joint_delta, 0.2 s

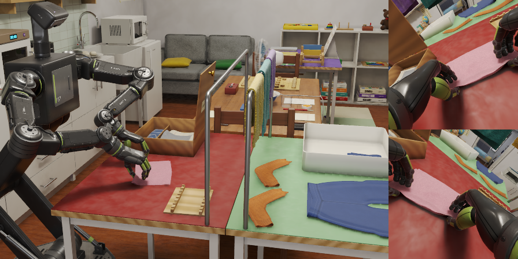R joints 56 55 -83 118 -150 45 -116, 454 -128 807, 6 22 -97, 93 33 13, 19, tips 15 30 124, 21 64 126, 4 64 125, -12 64 121, -28 66 109. L joints 82 12 -119 119 28 -97 142, 403 15 807, 22 -11 -97, -93 -34 -17, 19, tips 15 -30 124, 21 -64 125, 4 -64 125, -12 -64 122, -28 -66 109. Torso joints 389. Base. Camera 1051 -1748 1527, -22 93 -30, 97 22 -1

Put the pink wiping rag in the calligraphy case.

R499515502522499507504505t500497500i500503500m500503500r500503500l500502500 L488500518512500477492505t500503500i500498500m500497500r500497500l500498500 T501 B500500500
